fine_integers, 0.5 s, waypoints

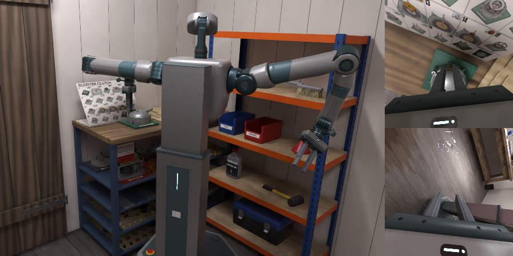R 16 -529 899, -64 30 -71, -31 74 60, 42. L 385 633 953, 0 0 -100, 99 15 0, 21. Base. Camera -1478 -582 1470, 89 36 -28, 38 -92 4
1637,-52923,89876,6857,-23695,-6798,4205,38496,63322,95315,-20503,-23765,-30,2110,0,0,0

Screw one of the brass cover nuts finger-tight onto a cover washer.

1638,-52930,89875,6856,-23762,-6848,4257,38537,63206,95302,-11586,-29150,-10,10,56,-13,3
